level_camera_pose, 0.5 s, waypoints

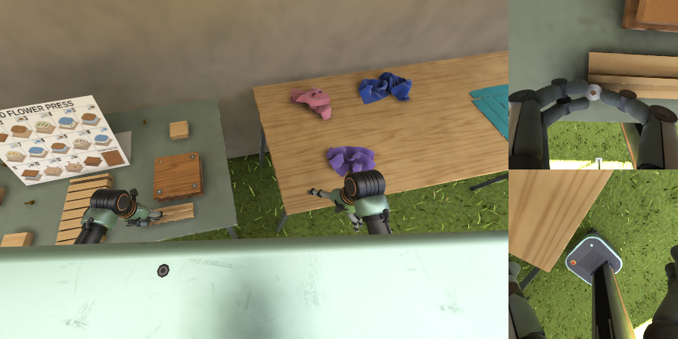R 276 708 195, 1 100 0, 77 -1 -64, 126, tips 0 -98 130, 12 96 133, -12 96 132. L -398 782 176, 0 100 0, 98 0 19, 12, tips 0 16 130, 12 -14 131, -12 -11 130. Base. Camera 803, 0 89 45, 100 0 0
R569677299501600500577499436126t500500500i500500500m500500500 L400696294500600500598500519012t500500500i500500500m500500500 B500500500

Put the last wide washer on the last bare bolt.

Ri500501499m500501499 L402675312500600499597500526000t500495498i500505498m500504499
